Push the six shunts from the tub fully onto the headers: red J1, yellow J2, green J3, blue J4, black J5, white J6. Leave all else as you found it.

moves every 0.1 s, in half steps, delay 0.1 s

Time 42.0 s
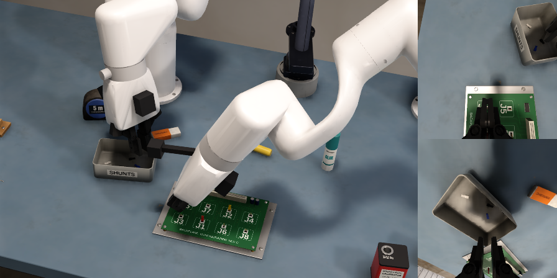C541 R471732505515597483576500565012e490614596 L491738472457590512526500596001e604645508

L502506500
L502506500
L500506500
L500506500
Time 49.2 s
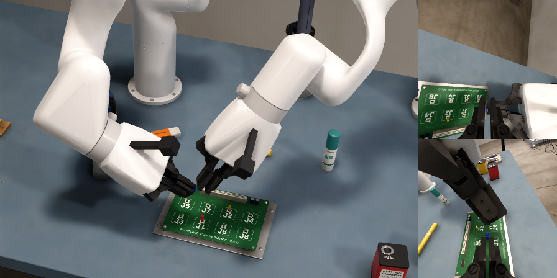C541 R494724468581558495476526407004e470615545 L503714461448582474415449508008e606623532

L486528512
L489518506
L496510503
L496506503
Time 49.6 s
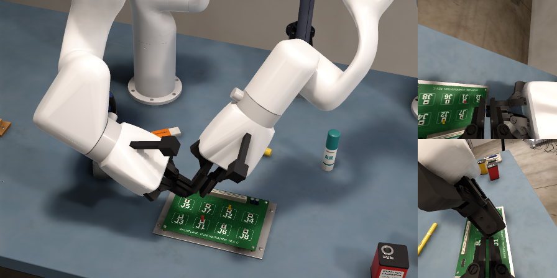C541 R494724468581558495475526407004e470615545 L501718463449582475414449508008e604625531

hold
hold
hold
L500500500500500500492
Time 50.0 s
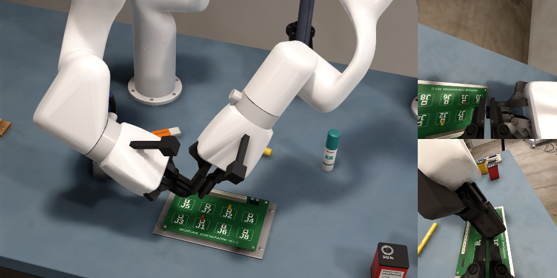C541 R494724468581558495475526407004e470615545 L500718463449582475414449508008e603625532

hold
hold
hold
hold
hold
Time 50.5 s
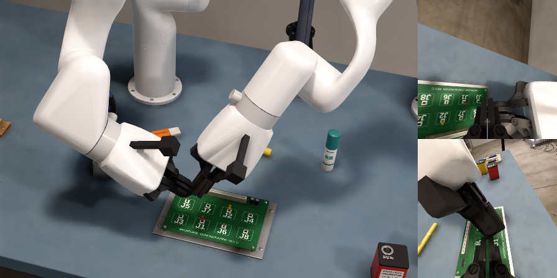C541 R494724468581558495475526407004e470615545 L500719463449582475414449508001e603625532

hold
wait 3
R500500500500500500510
R500500500500500500506
hold
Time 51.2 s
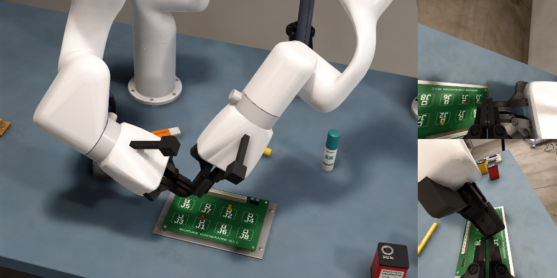C541 R494724468581558495476526407004e470615545 L500719463449582475414449508001e603625532

hold
hold
hold
hold
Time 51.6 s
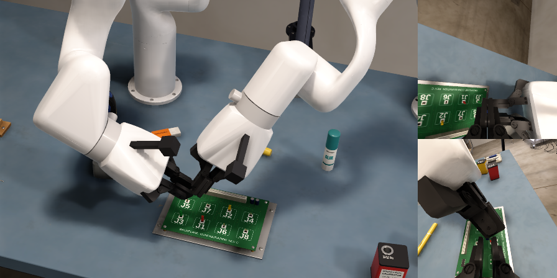C541 R494724468581558495476526407012e470615545 L500718463449582475414449508001e603625532

hold
R494500503 L502500500
R485504507 L502498500
R479506507 L504494497
R481508507
R488504504 L504496497
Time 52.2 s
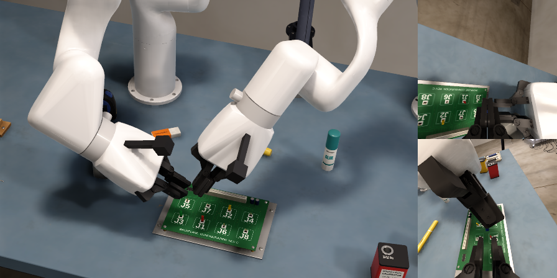C541 R491725469581558495476526407012e469615544 L501718463449582475414449508001e604624532

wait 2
R500500500
hold
R496500503498498502500 L500500500500504498500
R475500510490494516500 L511504506493518495500
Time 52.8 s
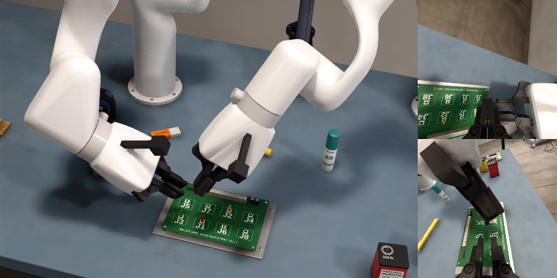C541 R490725470581558495476526407012e469616544 L501718463449582475414449508001e604624532

R451498522483486531500 L525510514487538492500
R428498544474476551500 L542522522478564487500
R420502568470466564500 L553526526471586486500
R422506584469460570500 L557530527470596489500
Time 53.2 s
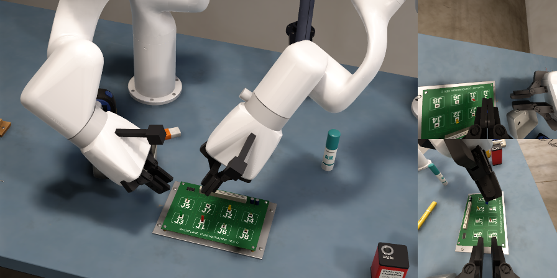C541 R479725476565576495483507402012e470611559 L507720466448583482419458542001e613623526

R432510594473456573500 L555532526468598491500
R447514600482452574500e523500640 L551536524467600495500
R454516601486452573500e536512634 L548536523467600499500
R464520593492456566500 L541540516470592503500
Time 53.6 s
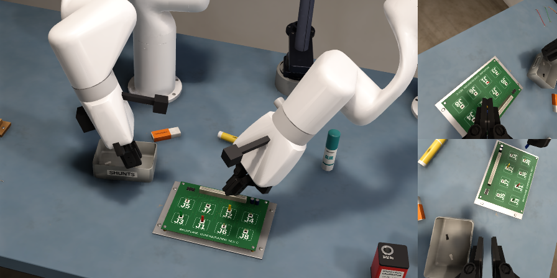C541 R466727495524597493516489402012e474610587 L518727471446584498464479591001e627626516

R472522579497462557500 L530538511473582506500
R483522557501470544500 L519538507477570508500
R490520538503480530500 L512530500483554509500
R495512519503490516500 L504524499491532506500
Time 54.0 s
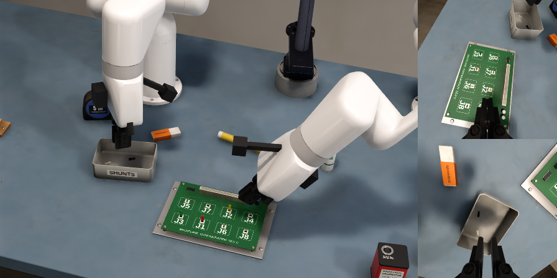C541 R461731509490599492542497409012e481614600 L524735473446583512517497598001e635634505

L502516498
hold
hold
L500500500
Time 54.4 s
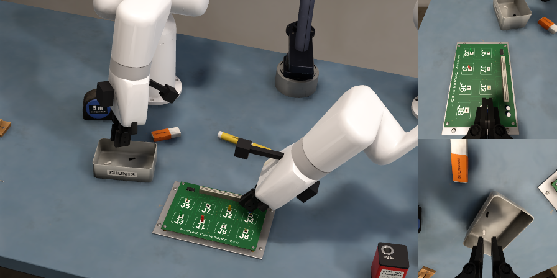C541 R461732510486599493544500410012e482614601 L524737473445582515526500597001e636636504

hold
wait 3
L498502502496500488500
L496502503494500477500
L492498503492502475500
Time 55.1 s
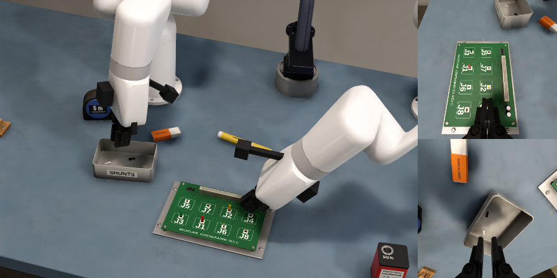C541 R461732510486599493544500410012e482614601 L524738473449585514526500597001e632634506

L500500498493500479500
L502500498
hold
hold
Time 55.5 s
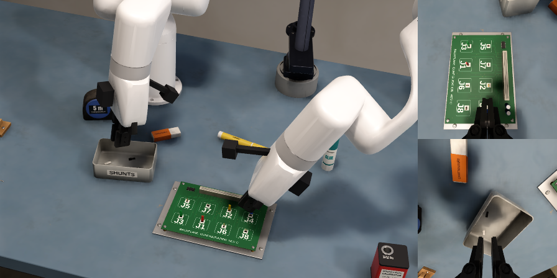C541 R461732510486599493544500410012e482614601 L523738473460591511526500596001e627631510

hold
hold
L501502504
L501502506
L501502506
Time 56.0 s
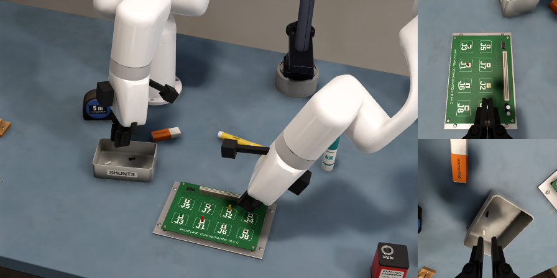C541 R461732510486599493544500410012e482614601 L524738474460591511526500596001e627631510

L500502500
L500504500
L500506500
L500506500
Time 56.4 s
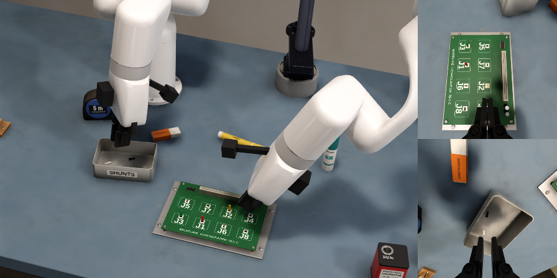C541 R461732510486599493544500410012e482614601 L524738474459591511526500596001e626631510

L502508500
hold
hold
hold
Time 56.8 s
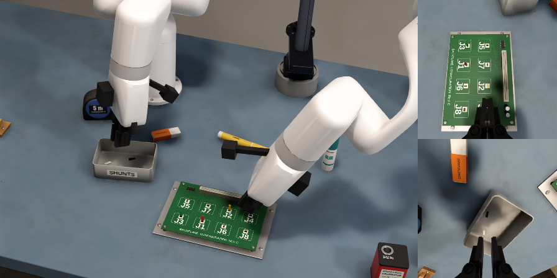C541 R461732510486599493544500410012e482614601 L524739474459591511526501596001e626631509

L502506502
L502508502
L502510502
L502512502502500498500
hold
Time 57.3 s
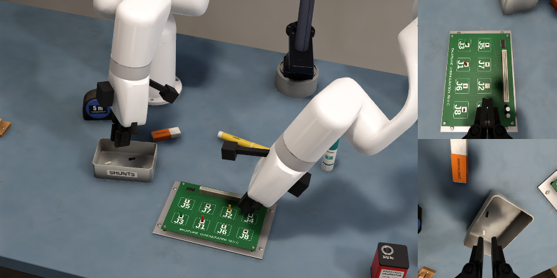C541 R461732510486599493544500410012e482614601 L524740474459591511526500596001e626632509

L502508502
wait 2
R506510501 L502506502500500500510
R510522500500502500500 L500504500500500500506
R509536503 L500502500
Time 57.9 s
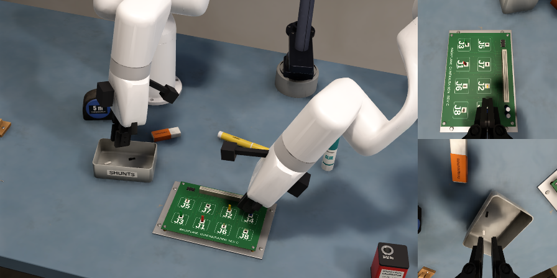C541 R462734510486599493544500410012e481613598 L524740474460591511526500596001e626632509

R504540499
R501546504
R501544504
R501534506
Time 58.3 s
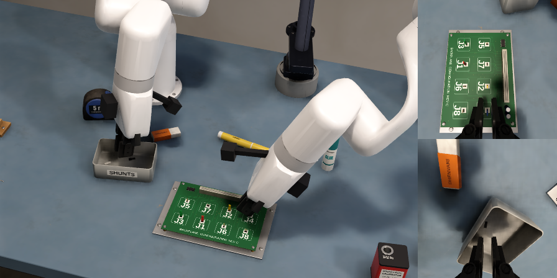C541 R462743511486599494544500410012e480610586 L524740474460591511526500596012e626632509

R500520502500500500488 L500496500
R500508500 L500484500
L500470500502494500497
L496458499508468501500
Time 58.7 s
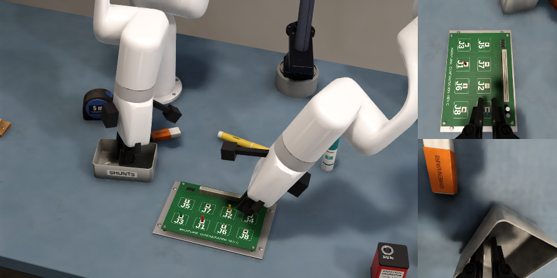C541 R462745511486599494543500410005e480609582 L524738474460591511526500597012e627630510

L493454497514436502500
L485452492521414503500
L479450483525404506500
L472452474528400510500
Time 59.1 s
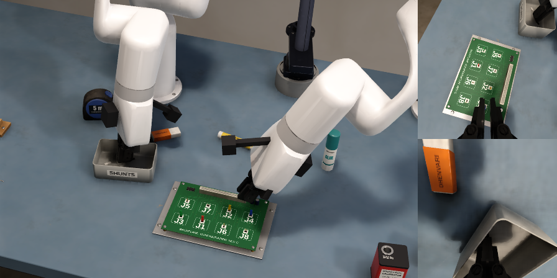C541 R462745511486599493544500410000e480609582 L521729473456590502481489597008e624623520

L467454471529398514500
L461456470529400518500
L462458464530402522500
L464464465528414524500
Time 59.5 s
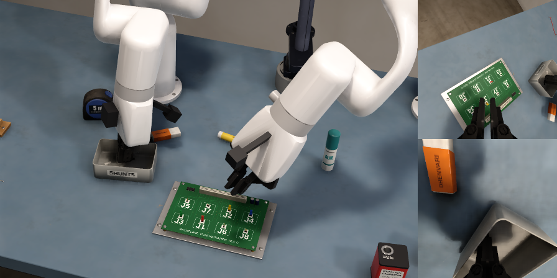C541 R462745511486599493544500410000e480609582 L515720467451586487426466557008e617621527

L469470469524428520500
L476480476517446516500
L481486483510464513500
L492496491505480507500
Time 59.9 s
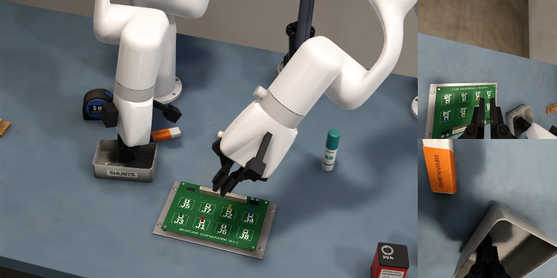C541 R462745511486599493544500410000e480609582 L509714461448582476415449513008e611621530

hold
L498498500
hold
hold
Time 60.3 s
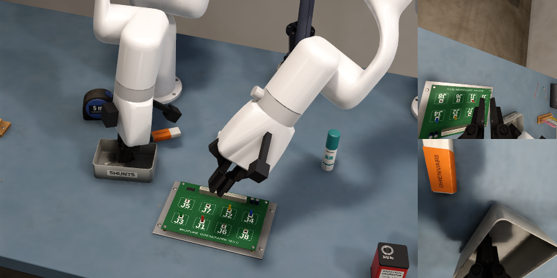C541 R462745511486599493544500410000e480609582 L508714460447581475415447507008e611621531

R498496502
R498488500
R499466496
R499448492498500500512
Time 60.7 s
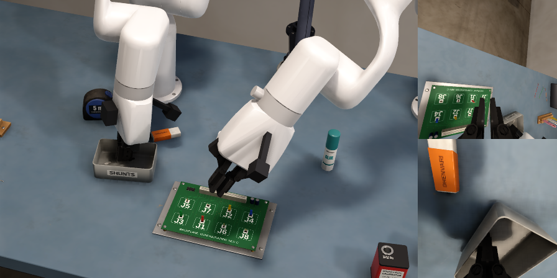C541 R462741511486599493544500410000e480610587 L508714460447581475415447507008e611621531

R494446491498496500500
R489456494502492500500
R489468494502492500500
R491480495
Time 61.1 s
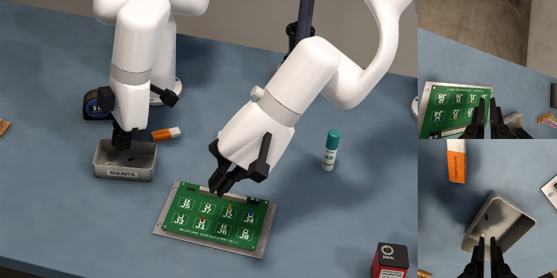C541 R460733509486599492547500412012e481613598 L508714460447581475415447507008e611621530

R496492499500498500500
hold
hold
hold
R509512505500488500500
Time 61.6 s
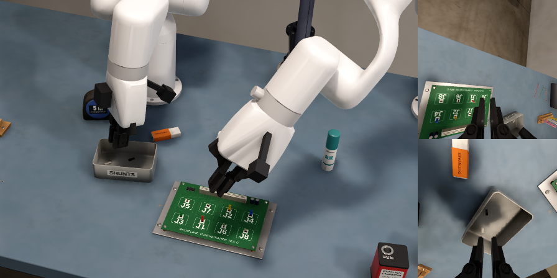C541 R460732509486599492548500412012e481614599 L508714460447581475415447507008e611621531

R517524507500478500500
R516536510502482500500
R506538501
R500546502
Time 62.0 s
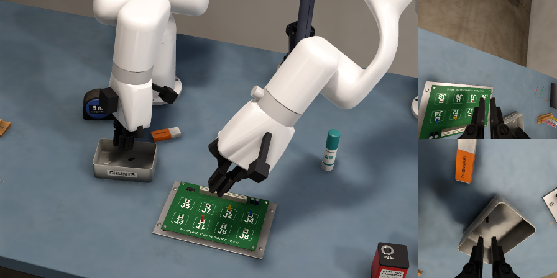C541 R462737510487599492557500418012e479612594 L508714460447581475415447507008e611621531

R498546502
R500534502
R500520500
R502508500
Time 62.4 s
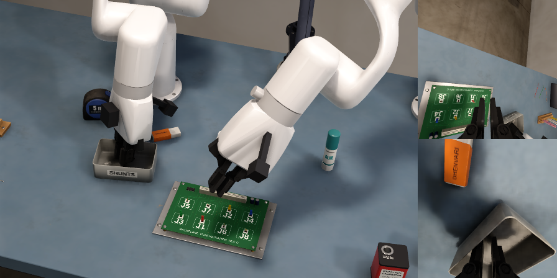C541 R462745511487599492557500418012e478609582 L508714460447581475415447507008e611621531

hold
hold
R498500500498500500494
R498500500498500500494
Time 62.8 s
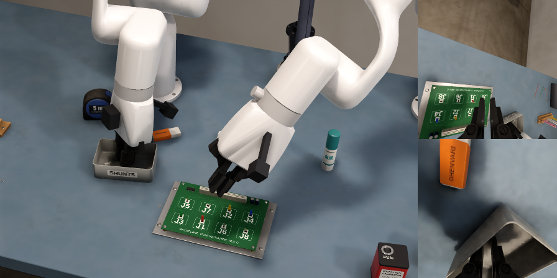C541 R463746511487599492557500418012e478609582 L508714460447581475415447507008e611621531

R500500500500500500494
hold
R500500498500500500493
hold
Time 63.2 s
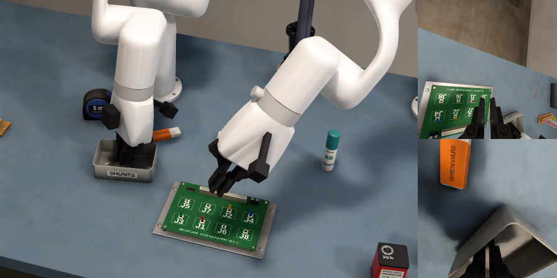C541 R462746511487599491557500418005e478609582 L508714460447581475415447507008e611621531

hold
hold
hold
hold
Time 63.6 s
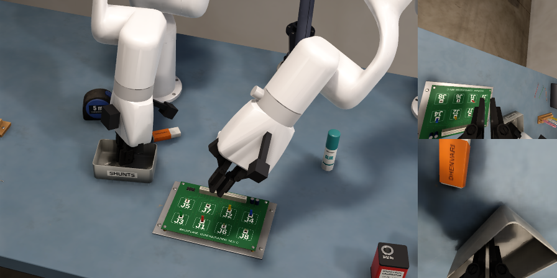C541 R462746510487599491557500418004e478609582 L508714460447581475415447507008e611621531

R500490500
R500476500
R500448498
R502430498501502496500e509526604
